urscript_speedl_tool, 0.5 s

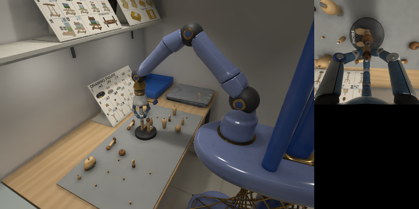R -104 593 885, -1 100 0, -81 -1 -59, 22, tips 0 -19 147, 17 9 147, -16 9 147. Base. Camera 1514, -1 50 87, 100 3 0

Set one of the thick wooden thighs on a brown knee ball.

speedl(in_tool([0.007, -0.020, -0.087, 0.00, 0.00, 0.11]), a=5)
rq_move(163)
set_thumb([0.000, -0.028, 0.000])
set_index([0.023, 0.014, -0.001])
set_middle([-0.024, 0.014, 0.000])
set_base([0.000, 0.000, 0.000])
